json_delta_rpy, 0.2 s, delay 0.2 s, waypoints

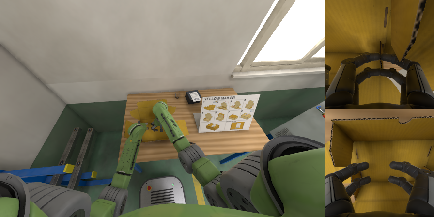R 489 -40 60, 0 1 -100, 0 100 1, 41, tips 19 -29 131, 18 28 131, -18 27 131, -18 -28 131. L 531 106 55, 58 1 -82, -1 100 0, 0, tips 18 8 132, 18 -5 133, -18 -5 127, -18 6 127. Base. Head -7 53. Camera 102 -8 824, 60 -8 -80, -12 -99 0

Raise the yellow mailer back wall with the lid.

{"right": {"position": {"x": 2.5, "y": -20.5, "z": 30.0}, "rotation": {"roll": -0.1, "pitch": 0.4, "yaw": 0.0}, "grip": 0.27, "thumb": {"thumb_x": 0.0, "thumb_y": 4.0, "thumb_z": 0.0}, "index": {"index_x": 0.0, "index_y": -2.2, "index_z": -0.6}, "middle": {"middle_x": 0.0, "middle_y": -2.6, "middle_z": -0.7}, "ring": {"ring_x": 0.0, "ring_y": 3.0, "ring_z": 0.0}}, "left": {"position": {"x": -3.0, "y": 0.8, "z": -15.0}, "rotation": {"roll": -0.3, "pitch": 2.7, "yaw": -0.3}, "thumb": {"thumb_x": 0.1, "thumb_y": -16.5, "thumb_z": -13.9}, "index": {"index_x": 0.0, "index_y": 25.3, "index_z": -23.6}, "middle": {"middle_x": 0.0, "middle_y": 23.6, "middle_z": -15.4}, "ring": {"ring_x": 0.0, "ring_y": -24.1, "ring_z": -13.9}}, "base": {"forward": 0.1, "left": 0.0, "turn_left": 0.0}}
